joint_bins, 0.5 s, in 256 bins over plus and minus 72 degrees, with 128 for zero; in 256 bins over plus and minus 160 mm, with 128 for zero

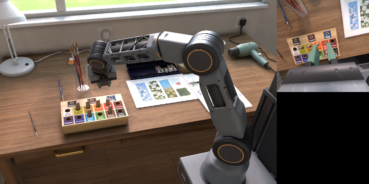R joints 39 20 91 -28 59 66, 404 -381 168, -10 -44 -89, -99 6 8, 25. Torso joints 331. Base. Camera 525 496 794, -23 -76 -61, -96 27 3

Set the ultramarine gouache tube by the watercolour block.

157 131 125 135 123 99 67 128 128 128 128
